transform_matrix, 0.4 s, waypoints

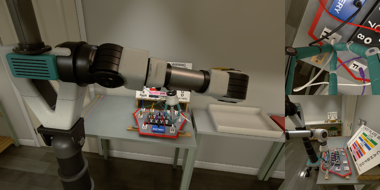R 407 -450 946, 4 -15 -99, 100 -1 4, 2, tips 0 -6 199, 7 4 200, -6 5 200. Base. Camera -415 -365 1549, 88 12 -46, 14 -99 2
matrix: 0.016 0.999 0.037 0.407 0.989 -0.010 -0.149 -0.450 -0.148 0.039 -0.988 0.946; gripper: 0.002; thumb: 0.000 -0.006 0.199; index: 0.007 0.004 0.200; middle: -0.006 0.005 0.200
base: 0.000 0.000 0.000

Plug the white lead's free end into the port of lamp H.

matrix: 0.013 1.000 0.008 0.408 0.999 -0.013 -0.031 -0.452 -0.031 0.008 -0.999 0.937; gripper: 0.001; thumb: 0.000 -0.004 0.199; index: 0.001 0.002 0.198; middle: -0.001 0.005 0.198
